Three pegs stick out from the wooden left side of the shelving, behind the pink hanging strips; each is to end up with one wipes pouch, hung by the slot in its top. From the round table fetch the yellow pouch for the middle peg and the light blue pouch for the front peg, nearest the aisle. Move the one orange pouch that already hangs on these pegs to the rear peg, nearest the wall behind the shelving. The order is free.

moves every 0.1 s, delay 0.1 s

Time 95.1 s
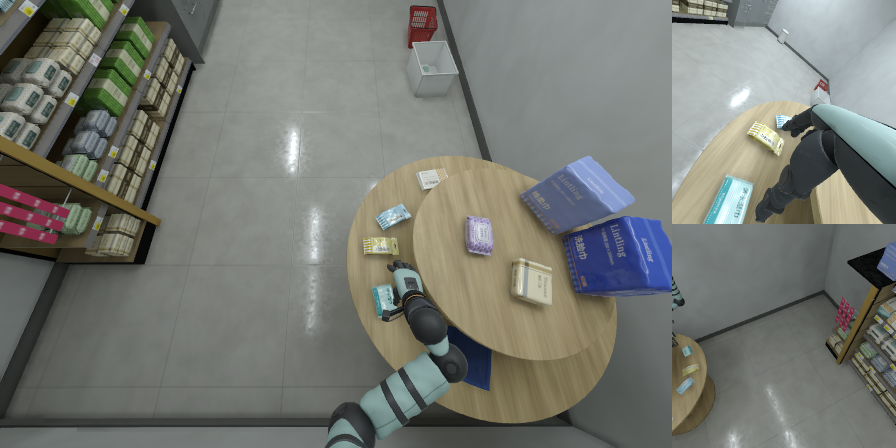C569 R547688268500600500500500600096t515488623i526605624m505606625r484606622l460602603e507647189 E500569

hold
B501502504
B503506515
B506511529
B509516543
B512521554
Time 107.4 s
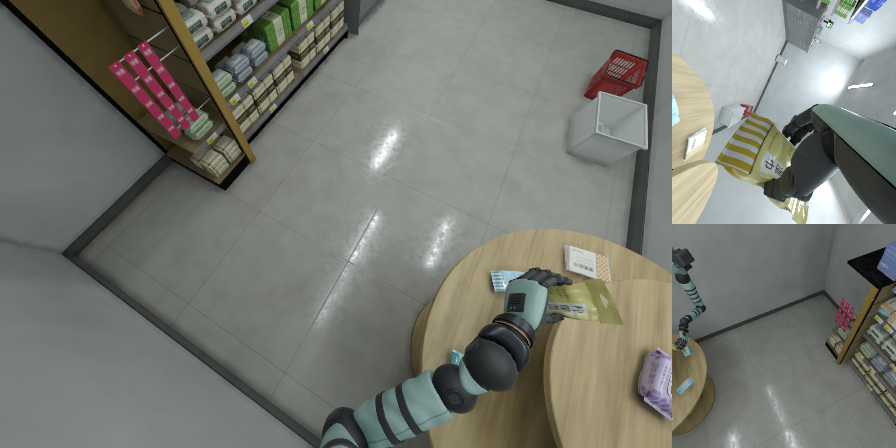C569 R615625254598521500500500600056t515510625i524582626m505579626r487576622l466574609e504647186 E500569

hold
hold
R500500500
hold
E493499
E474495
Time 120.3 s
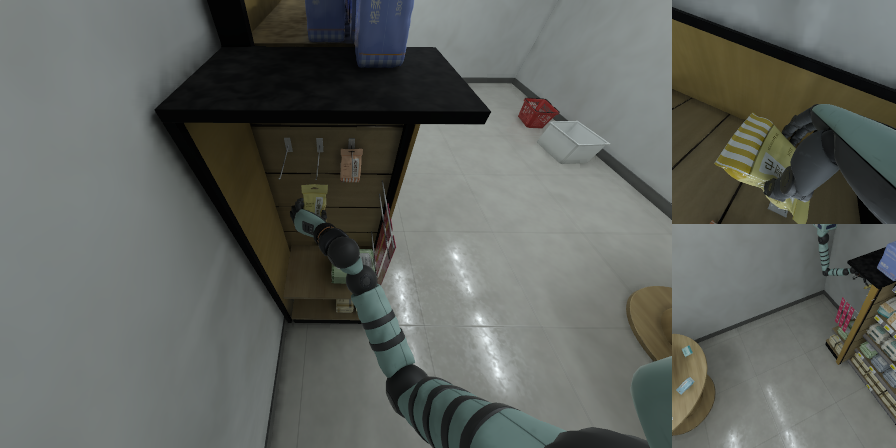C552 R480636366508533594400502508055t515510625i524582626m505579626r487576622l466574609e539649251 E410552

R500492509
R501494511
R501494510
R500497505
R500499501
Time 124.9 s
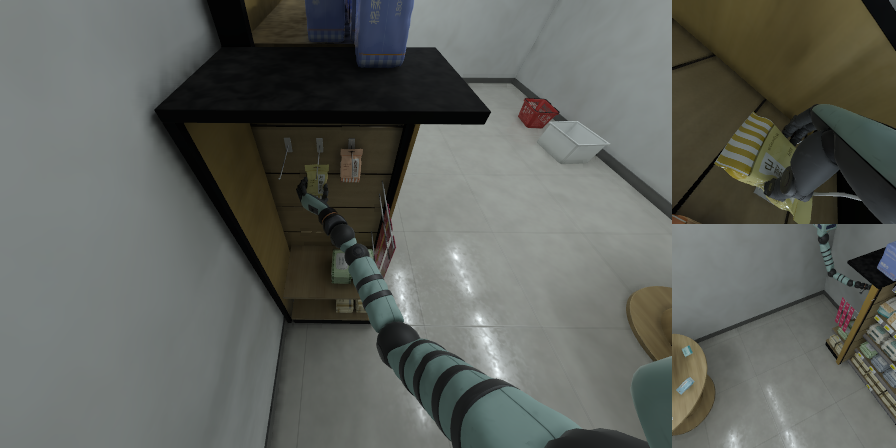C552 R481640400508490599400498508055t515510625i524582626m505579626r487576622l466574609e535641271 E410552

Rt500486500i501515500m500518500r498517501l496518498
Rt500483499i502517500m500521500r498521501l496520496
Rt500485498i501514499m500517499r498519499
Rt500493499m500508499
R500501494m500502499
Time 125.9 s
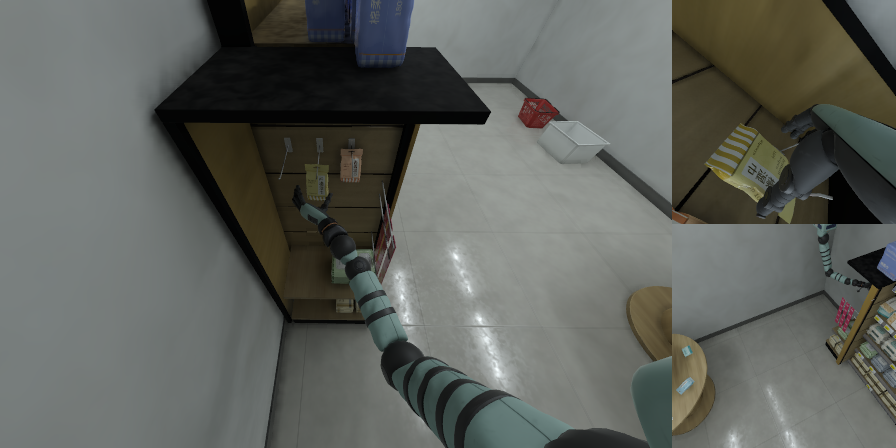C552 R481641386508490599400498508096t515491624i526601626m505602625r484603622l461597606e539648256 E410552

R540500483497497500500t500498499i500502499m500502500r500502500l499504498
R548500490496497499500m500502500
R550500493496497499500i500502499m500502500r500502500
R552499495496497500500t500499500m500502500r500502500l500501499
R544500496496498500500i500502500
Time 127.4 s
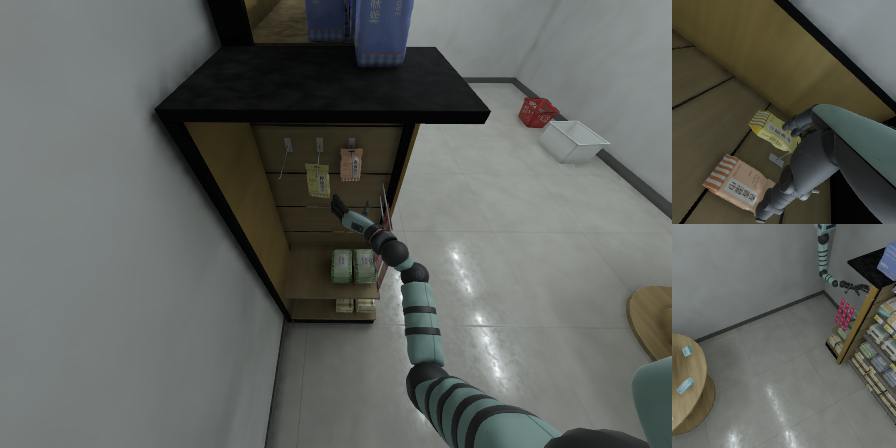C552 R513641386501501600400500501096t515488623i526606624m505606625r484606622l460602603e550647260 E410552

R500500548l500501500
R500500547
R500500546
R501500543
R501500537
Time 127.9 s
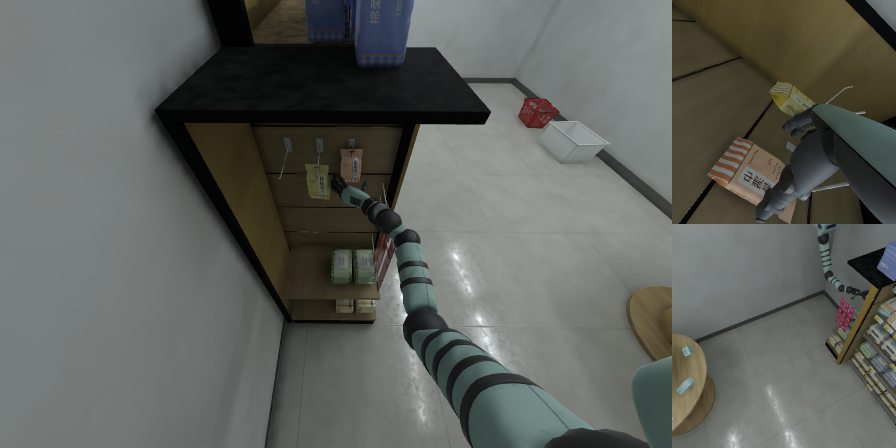C552 R513641412501501600400500501096t515488623i526606624m505606625r484606622l461600604e551634285 E410552

R500500530
R500501524
R500501521
R501500516
R500500508
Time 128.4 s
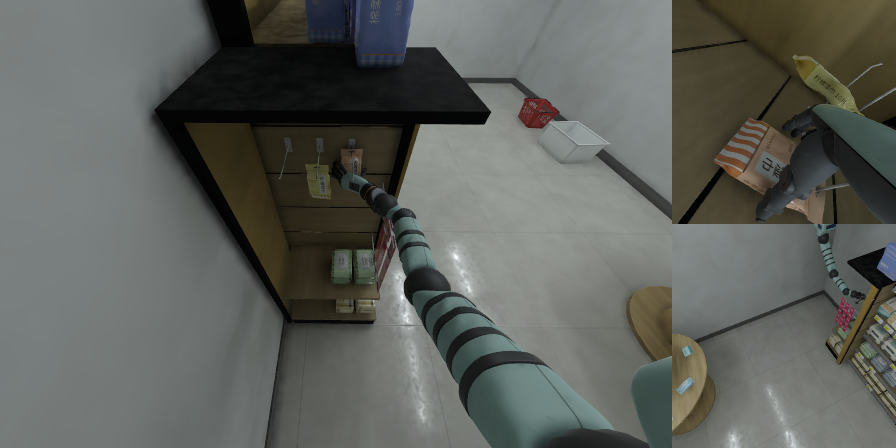C552 R513641426501501600400500501096t515488623i526606624m505606625r484606622l461600604e551622298 E410552

hold
hold
hold
hold
hold
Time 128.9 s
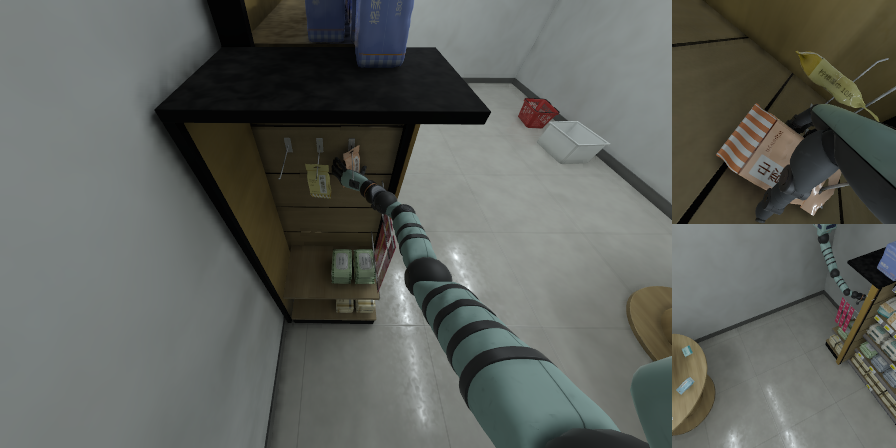C552 R513641428501502600400500501096t515488623i526606624m505606625r484606622l461600604e551619301 E410552

R500500499 B499499500
R499500497 B498498500
R498500496 B498496500
R497500494 B497494500
R496500493 B496492500
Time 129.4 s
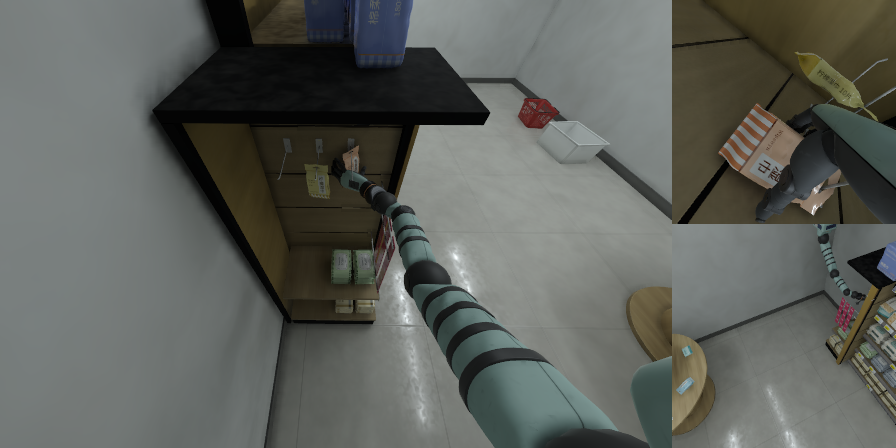C552 R513641427501502600400500501096t515488623i526606624m505606625r484606622l461600604e551620299 E410552

R496500491 B495491500
R494500490 B495490500
R493500489 B494489500
R493500488 B493488500
R494500488 B493487500
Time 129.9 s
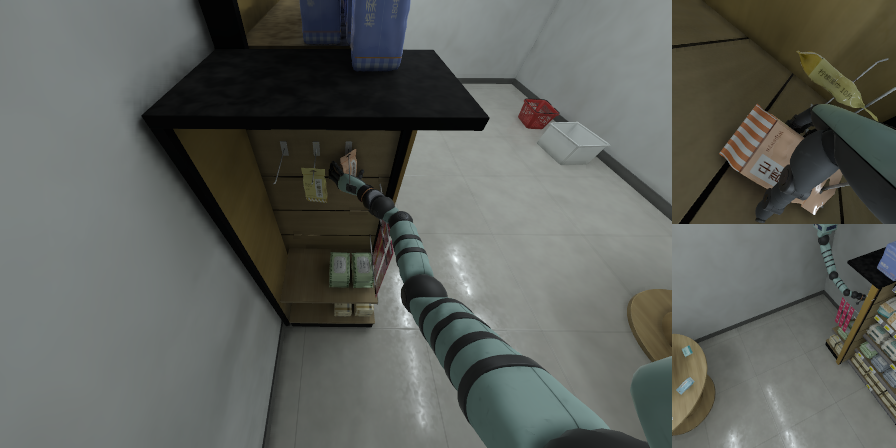C552 R510641422501502600400500501096t515488623i526606624m505606625r484606622l461600604e549627293 E410552

R493500487 B493487500
R493499487 B493486500
R493500486 B493486500
R493500487 B493486500
R492501487 B493487500
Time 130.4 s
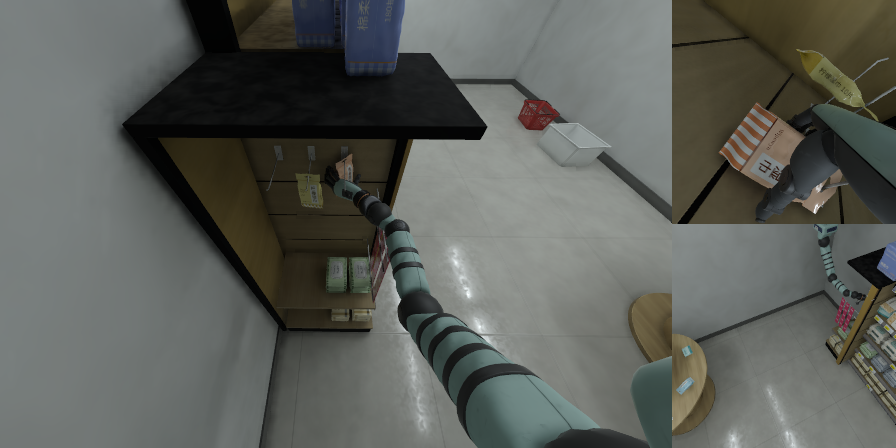C552 R506641415501502600400500501096t515488623i526606624m505606625r484606622l461600604e547634285 E410552

R494500488 B493487500
R494499489 B493488500
R494500490 B494489500
R494500490 B495490500
R495501491 B496492500
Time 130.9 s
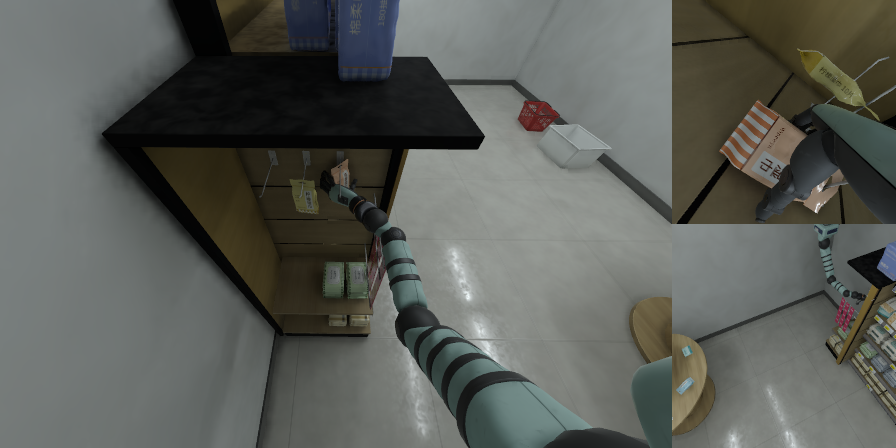C552 R502641408501502600400500501096t515488623i526606624m505606625r484606622l461600604e546639278 E410552

R497500493 B496493500
R498500495 B497494500
R498500497 B498496500
B499498500
hold
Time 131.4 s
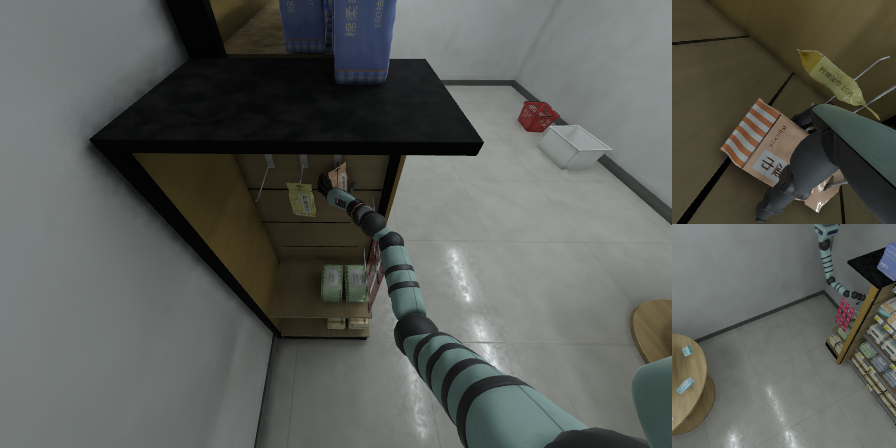C552 R501641405501502600400500501096t515488623i526606624m505606625r484606622l461600604e545640275 E410552

R500499500
hold
hold
hold
R501500498500492500500
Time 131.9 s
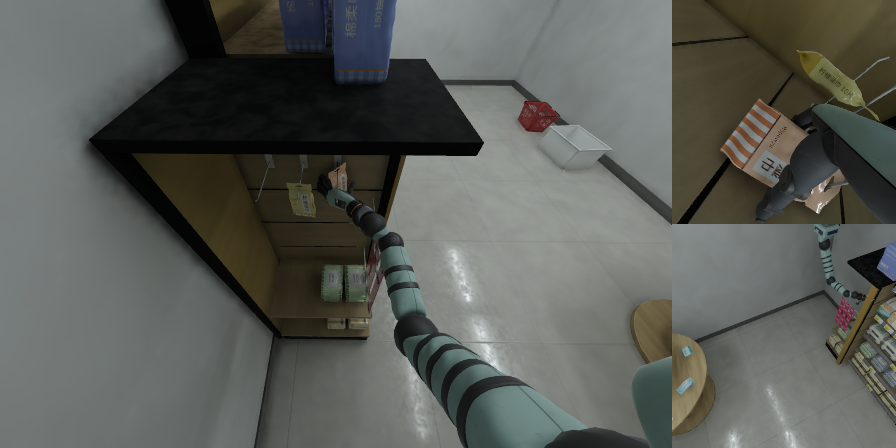C552 R501641405501502600400500501096t515488623i526606624m505606625r484606622l461600604e545640275 E410552

R502500496499485500500
R505499496499483499500
R503499495499482499500
R503500496498482500500
R503499496498483500500
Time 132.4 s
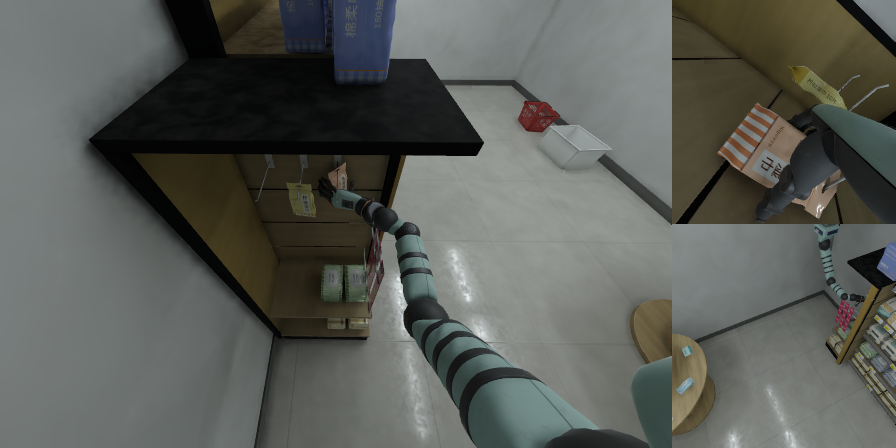C552 R501641402477503597403501477096t515488623i526606624m505606625r484606622l461600604e552634284 E410552

R503499496499485500500
R502500498499487500500
R502499498499488500500
R501498498
R501499499499498500500
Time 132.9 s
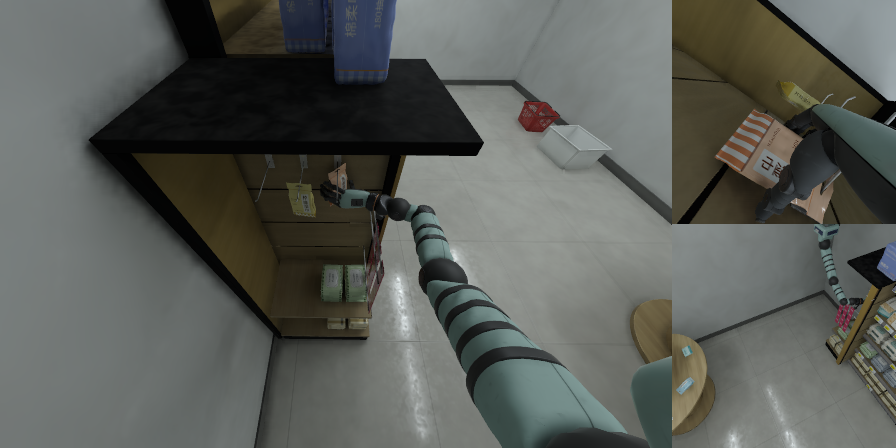C552 R501640400450504587413500450096t515488623i526606624m505606625r484606622l461600604e560615303 E410552

R499502498
hold
R500500500
hold
Rt500503501i500497501m500497500r500497500l501497502
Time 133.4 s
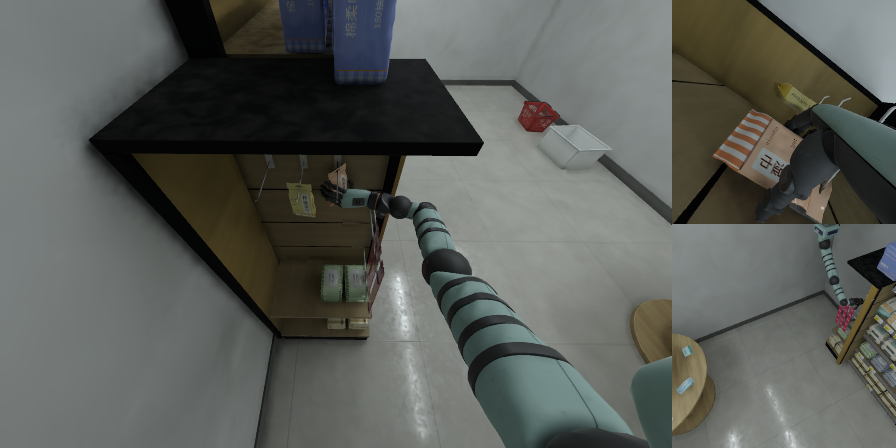C552 R501641400450505586414499450096t515488623i526606624m505606625r484606622l461600604e560614304 E410552

Rt500506501i499494501m500493500r501493500l501494503
Rt500509501i499491501m500490500r501490500l502492504
Rt500511500i499490500m500489500r501490500l502491504
Rt500511500i499490500m500489500r501490500l502491503
Rt500511500i499490500m500489500r501489500l502491501
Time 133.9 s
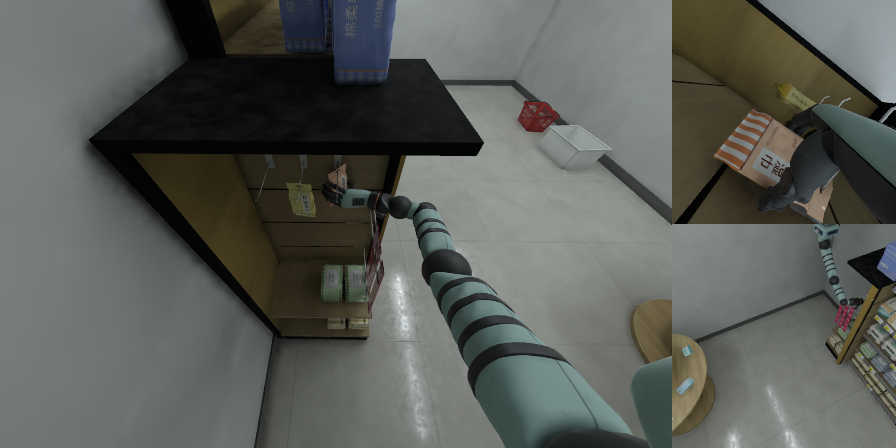C552 R501641400450505586414500450084t515497624i525596626m505596625r485596622l462592608e560614304 E410552

Rt500506500i500495500m500495500r501490500l501496500
Rt500506500i500496500m500495500r500496500l500498499
Rt500506500i500496500m500496500r500497500
Ri500495500
Rt500507500i500497500m500499500r500495500l501496500
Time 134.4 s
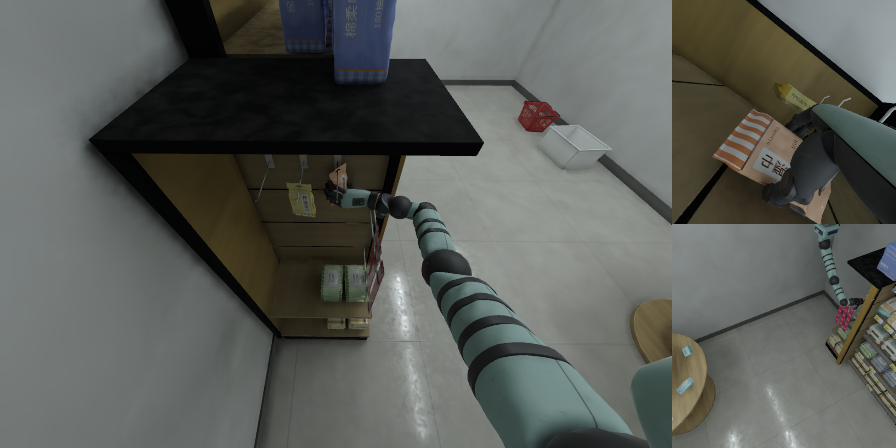C552 R501641400450505586414500450065t515506624i524586625m505585625r486585622l464585609e560614304 E410552

Rt500514500i500494500m500497500r500495500
Rt501521499i499491500m500495500l501496500
Rm500494499r500496500l501497500
Rt501514498i499492499m500494499r500494500l501495501
Rt500508499m500495500r501492500l501493501
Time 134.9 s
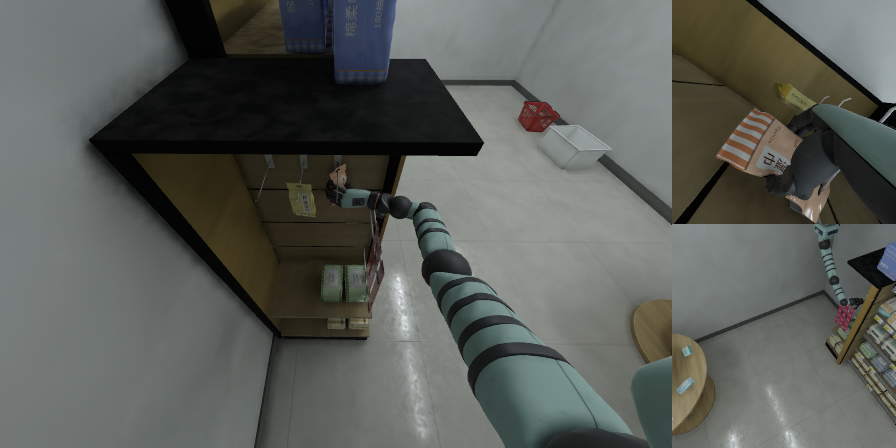C552 R501641400450505586414500450048t516517624i524581626m505581625r486581622l465581609e560614304 E410552

Rt500505499m500496500l501493500
Rt500503500i500497500r501494500l501494500
Rt500503500
Rt500503500i500499500
R500502499500502499500m500499500
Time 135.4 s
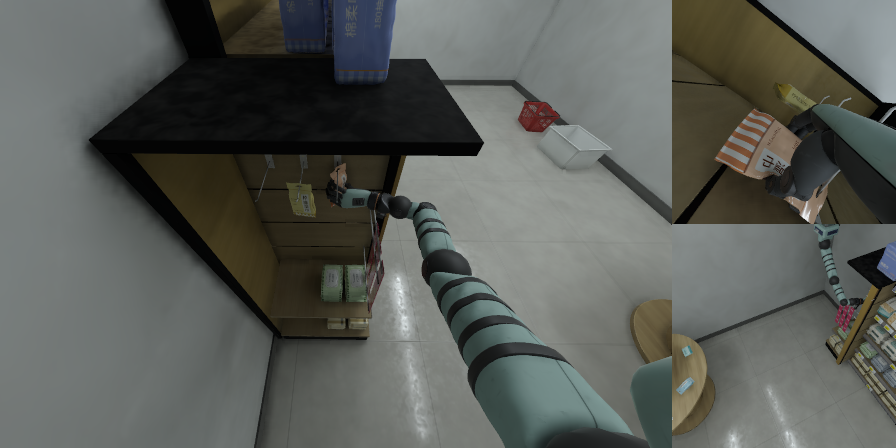C552 R501641400450505586414500450049t515514625i523578625m505577625r487575622l466575609e560614304 E410552

R499501497500506499500t500504499i500499500
R498501493500508500500
R498500492500509501500t500504500
R498499492500512501500i500499500
R497499490501515501500
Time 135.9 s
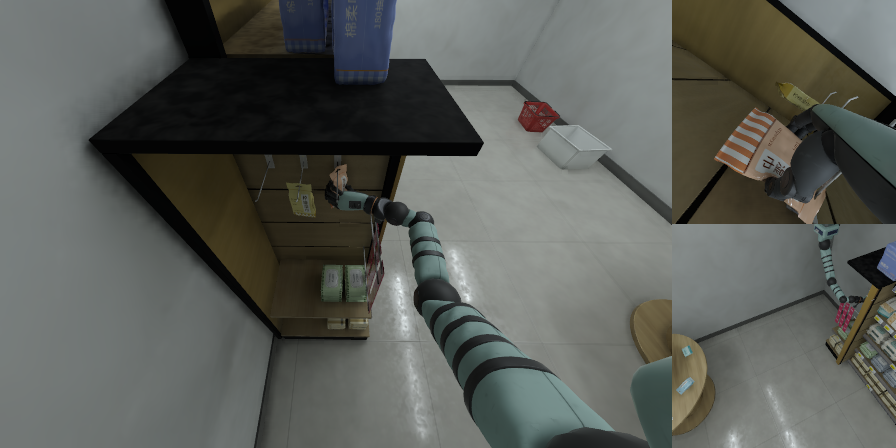C552 R501641397465506593407500464052t515511625i523579625m505577625r487574622l466574609e555632287 E410552

R497500488501517500500t500505500
R497499489500518500500
R497499489500518501500
R497499489501517500500
R498499484501512500500
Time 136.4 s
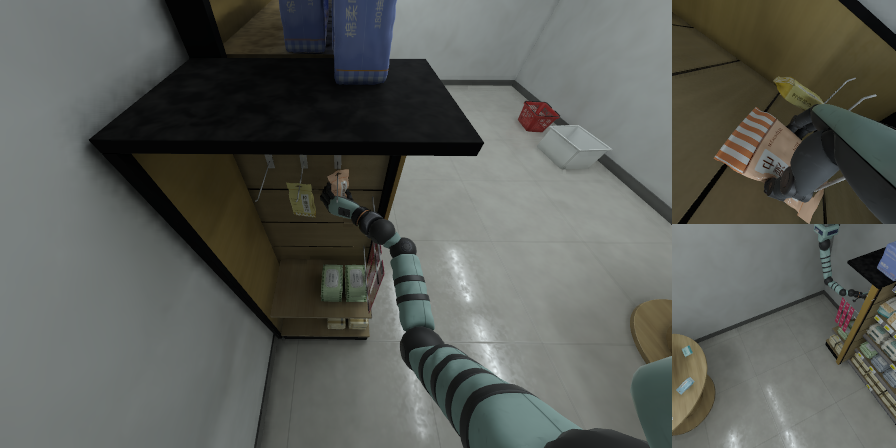C552 R500640392493506600400500493052t515511625i523579625m505577625r487574622l466574609e548643269 E410552

R500499478
R501500474
R500501474
R499501474
R500500475
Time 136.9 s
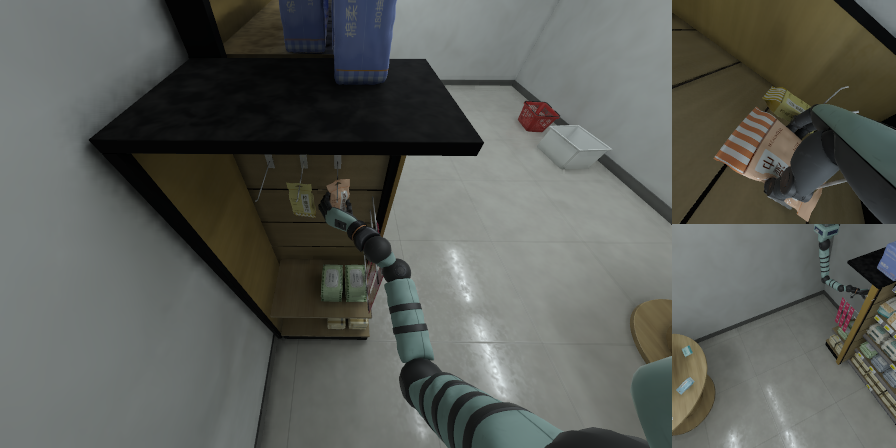C552 R500640379501505600400500501052t516511625i523579625m505577625r487574622l466574609e547649254 E410552

R500500476499501500500
R500500477498501500500
R499499481496500500500
R500498487494500500500
R500497490492500501500
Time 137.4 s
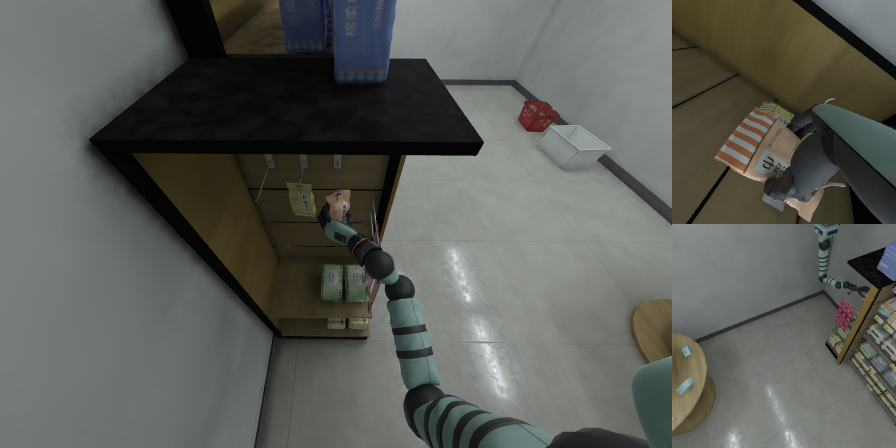C552 R500640367501511599400501501052t516511625i523579625m505577625r487574622l466574609e547652242 E410552

R500498490491500501500
R500498490491500500500
R500497490491500500500
R500497490492500500500
R501496489492500500500
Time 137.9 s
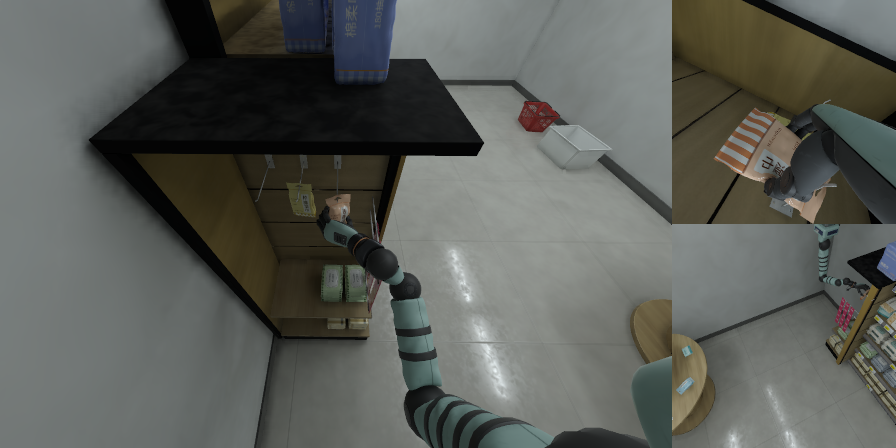C552 R500639361501528596400500501052t515511625i523579625m505577625r487574622l466574609e548652243 E410552

R501495489493500501500
R500494490494500501500
R499494489495500500500
R500493489495500500500
R501493487495500500500
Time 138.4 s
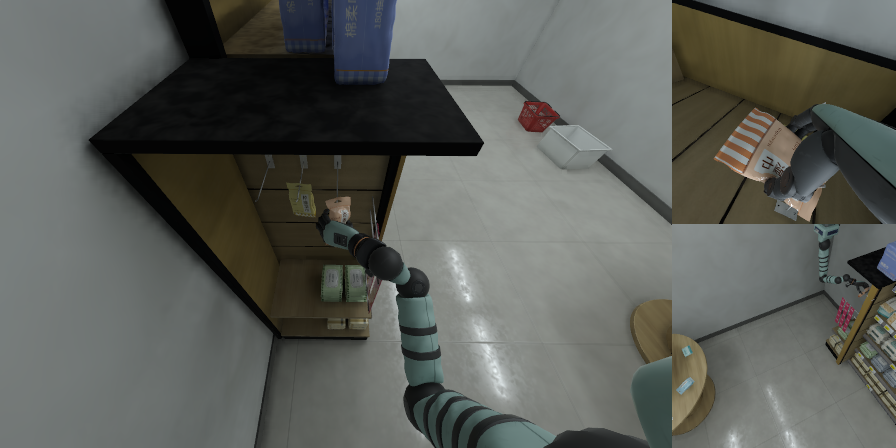C552 R500636354501539592400500501052t516511625i523579625m505577625r487574622l466574609e548651245 E410552

R501492486497500500500
R500490482498500500500
R500488479
R500491485
hold
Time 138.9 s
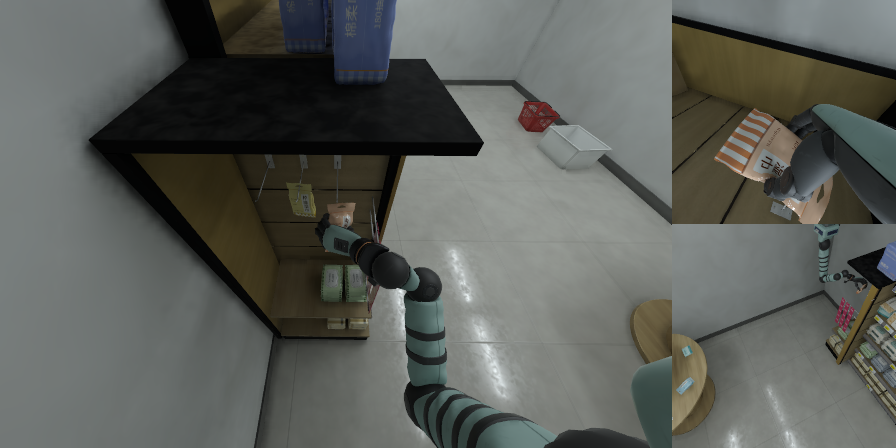C552 R500631345501542591400500501052t516511625i523579625m505577625r487574622l466574609e548651245 E410552

R499499500
hold
hold
hold
R500500500
hold
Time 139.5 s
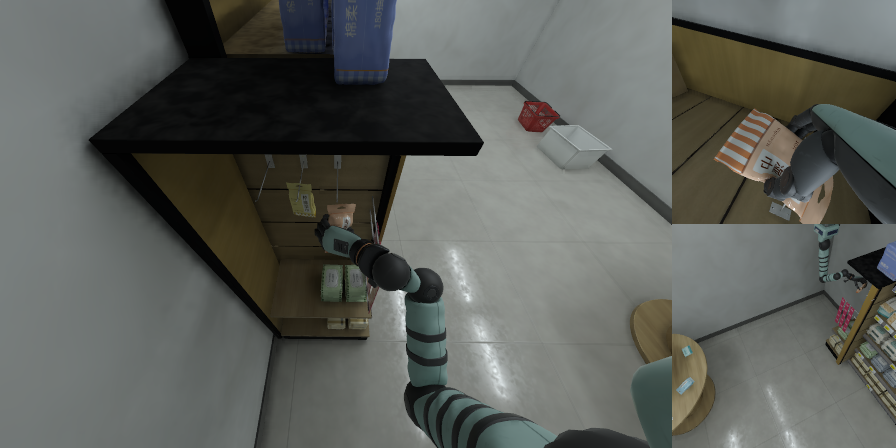C552 R500631345501542591400500501052t516511625i523579625m505577625r487574622l466574609e548651246 E410552

hold
hold
hold
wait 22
R479502498497501499500
R460505497494503498500
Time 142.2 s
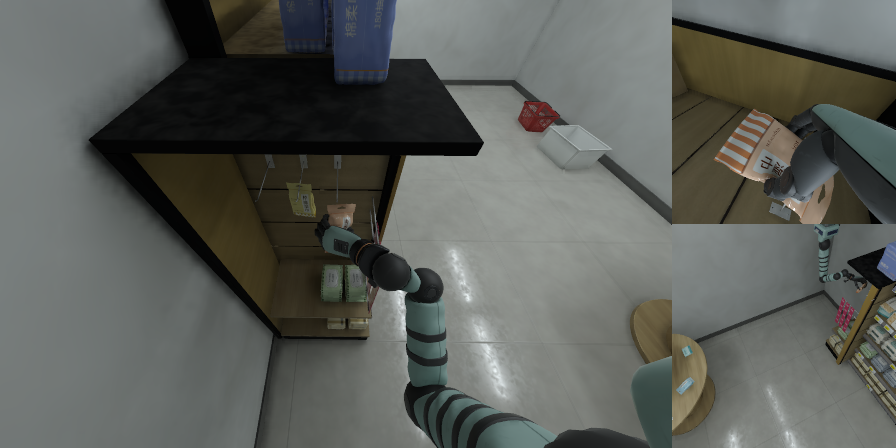C552 R499631345502542591400501502052t516511625i523579625m505577625r487574622l466574609e548651246 E410552

R458505496495503498500
R468505495496502498500
R473504496496501498500
R474503498496501498500
R476503498497502498500
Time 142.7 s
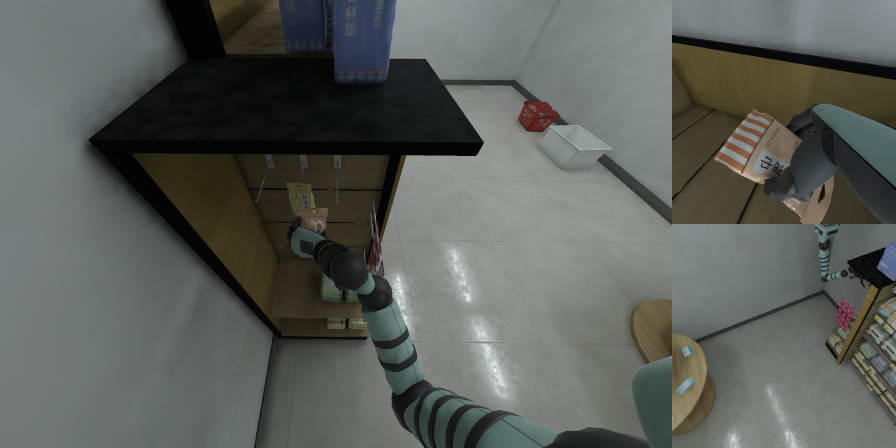C552 R478634343507552585400505505052t516511625i523579625m505577625r487574622l466574609e540651246 E410552

R478503497497502499500
R478504498497502499500
R478504499497502498500
R476503498497502498500
R475503498497502498500
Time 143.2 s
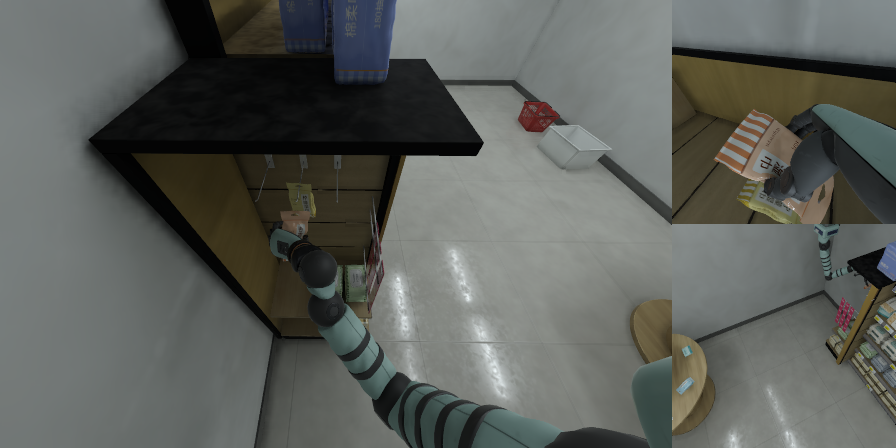C552 R465636341511556582401509508052t516511625i523579625m505577625r487574622l466574609e527648248 E410552

R474504498497502498500
R467506498495502498500
R459507497494503498500
R456506498494503497500
R459506500494503497500
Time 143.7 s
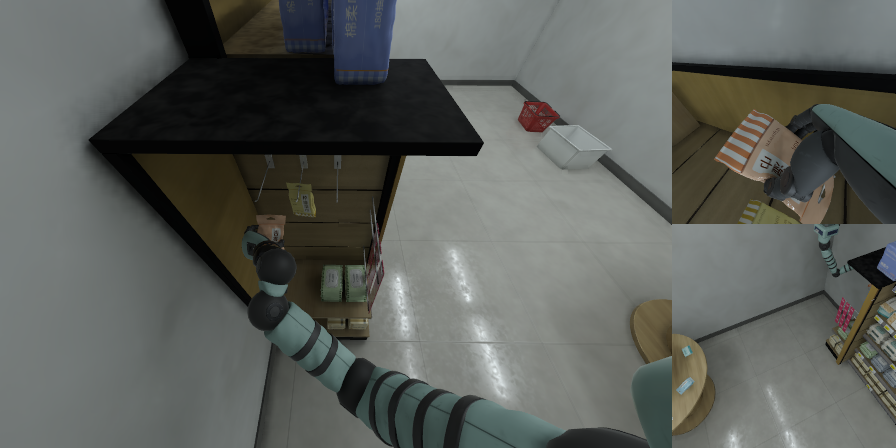C552 R445640339518563576402514511052t516511625i523579625m505577625r487574622l466574609e507639254 E410552

R471504508495502498500
R486502516
R497500515
R500500506
hold
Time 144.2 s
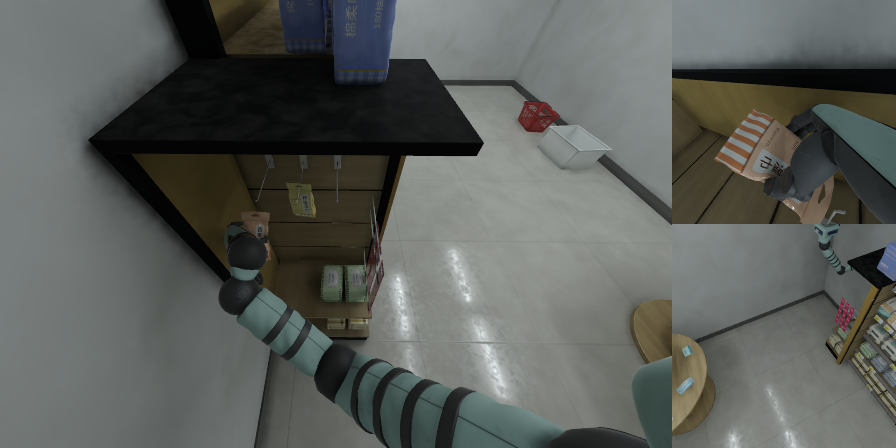C552 R437641344520566572402517512052t516512625i523579625m505577625r487574622l466574609e500633258 E410552

hold
hold
hold
hold
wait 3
R501490502500501499500
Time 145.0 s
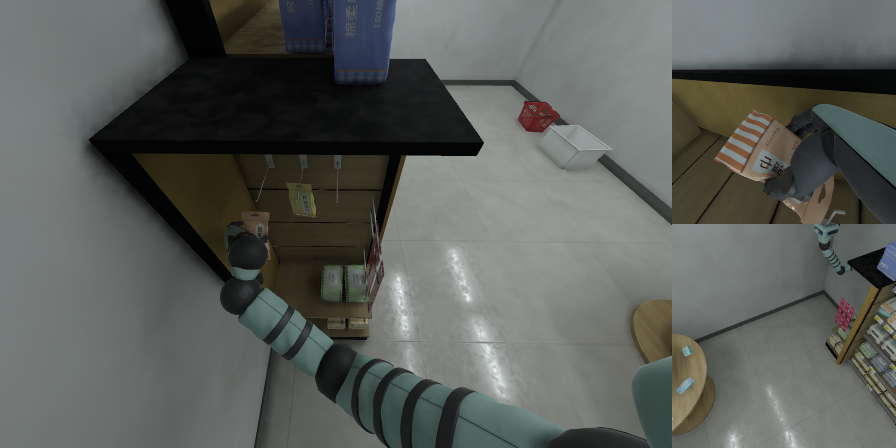C552 R437641344520566573402516512052t516512625i523579625m505577625r487574622l466574609e501634258 E410552

R501482504499501498500
R499482507499501498500
R501487508
R502490510
R501493510
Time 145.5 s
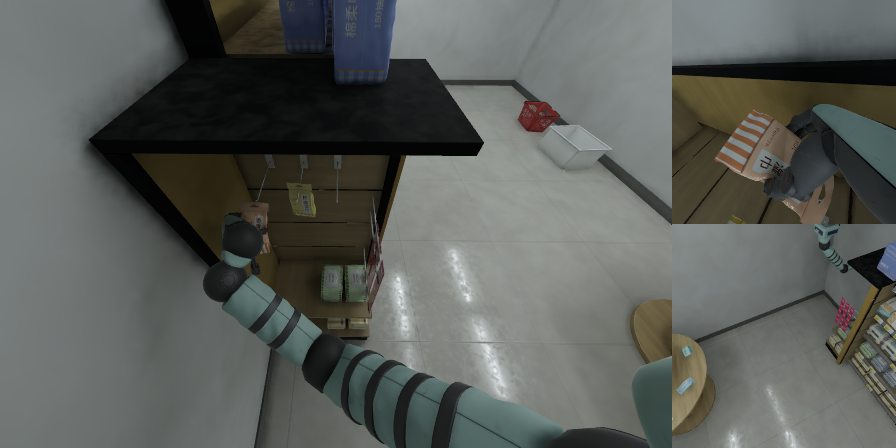C552 R438633348523566572403519513052t516512625i523579625m505577625r487574622l466574609e494627263 E410552

R501496507
hold
hold
hold
R499501501
R499503502
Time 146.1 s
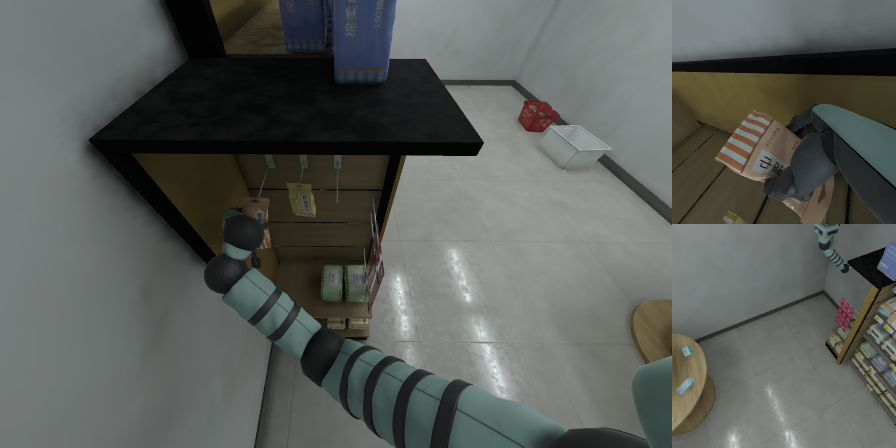C552 R438632350523566572403519513052t516512625i523579625m505577625r487574622l466574609e494626264 E410552

R499503503
R498503503
R499503504
R500504505
R500504506
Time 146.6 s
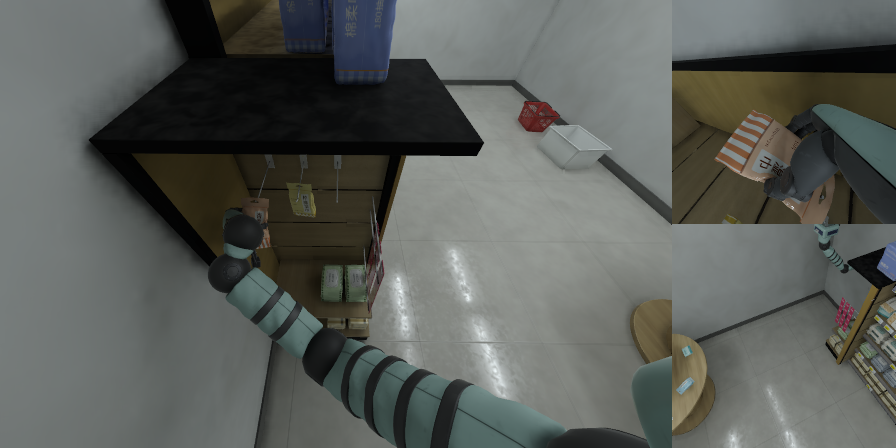C552 R437634352523566572403519513052t516512625i523579625m505577625r487574622l466574609e495627264 E410552

R500503506
R500503506
R500503506
hold
hold
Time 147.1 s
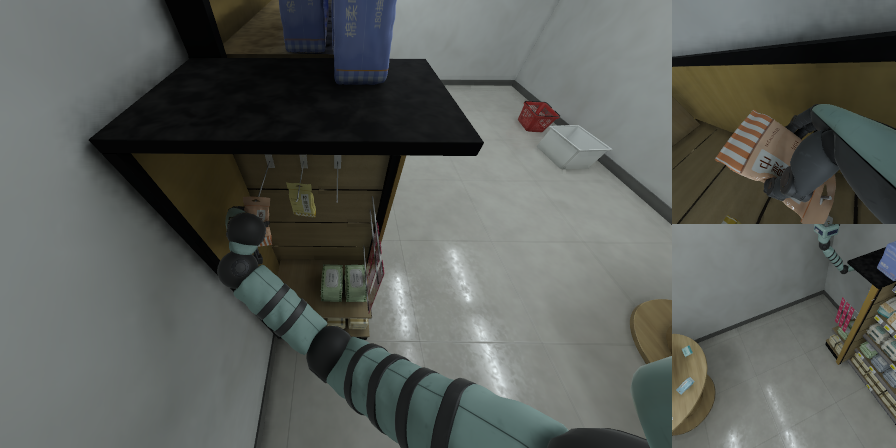C552 R437636355523566572403519513052t516512625i523579625m505577625r487574622l466574609e497628266 E410552

R500500500
hold
hold
R500501504501500500500
R500503508503500499500
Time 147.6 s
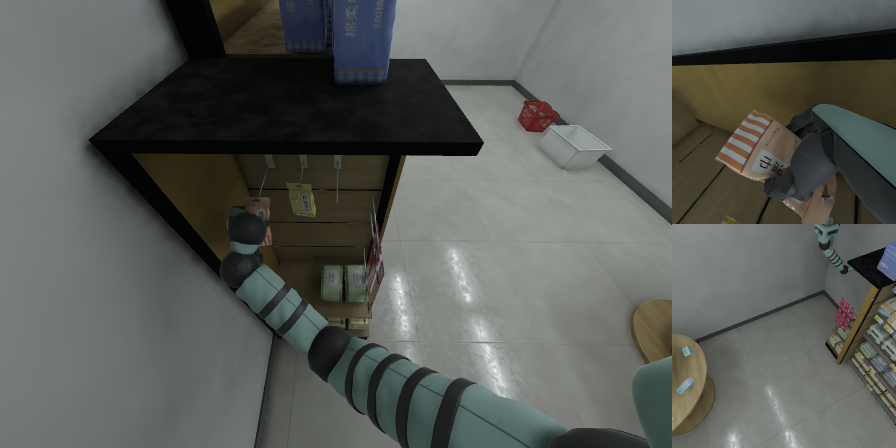C552 R437636356523565572403519514052t516512625i523579625m505577625r487574622l466574609e498628266 E410552

R500505509507500499500
R499504508509500500500
R500504508510500501500
R499503510511500501500
R500503510511500500500
